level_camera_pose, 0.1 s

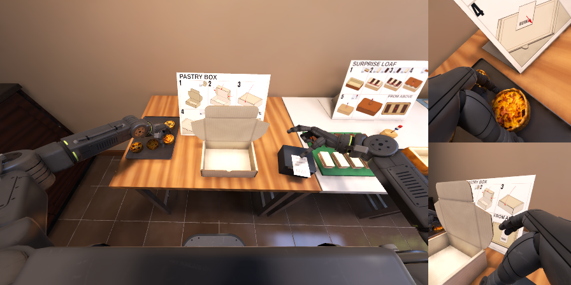R 300 416 315, -78 62 -4, -25 -26 93, 81, tips 13 -11 103, 20 89 104, 5 90 105, -8 34 56, -18 33 50. L -240 564 457, 14 99 -4, -27 0 -96, 49, tips 13 3 105, 13 -82 105, 5 -36 62, -8 -34 56, -18 -32 50. Base. Head 0 53. Camera 586, 0 80 61, 100 0 0
R575604329422562496475474593081t500500500i500500500m500500500r500500500l500500500 L440641364514599496473500404049t500500500i500500500m500500500r500500500l500500500 B500500500 E500500

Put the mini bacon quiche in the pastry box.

L440641364513599496473500404049r500501500
